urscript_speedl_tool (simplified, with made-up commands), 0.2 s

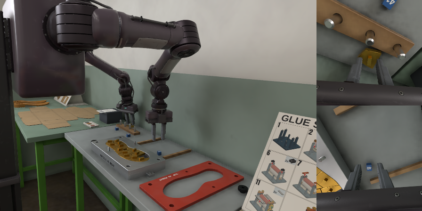R 11 328 962, 0 100 0, 94 0 33, 31. L -159 371 1358, 13 97 21, -85 0 52, 28. Base. Camera 399, 1 19 98, 100 -3 0

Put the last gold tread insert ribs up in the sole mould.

right: speedl(in_tool([0.000, -0.002, -0.001, 0.00, 0.00, 0.00]), a=5)
right: rq_move(183)
left: speedl(in_tool([0.007, 0.002, 0.015, -0.01, 0.01, -0.01]), a=5)
left: rq_move(254)
set_base([0.000, 0.000, 0.00])
